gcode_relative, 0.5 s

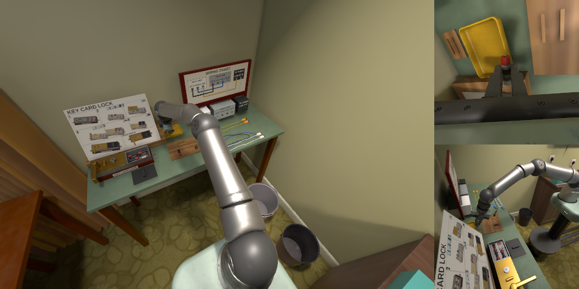R 820 10 860, 34 -8 -94, -92 19 -34, 12. Camera 4 112 1531, 62 -32 -72, -47 -88 0

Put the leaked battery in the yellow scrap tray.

G91 G1 X29.9 Y-19.2 Z-23.9 A-0.5 B-6.9 C-4.1 S0.4
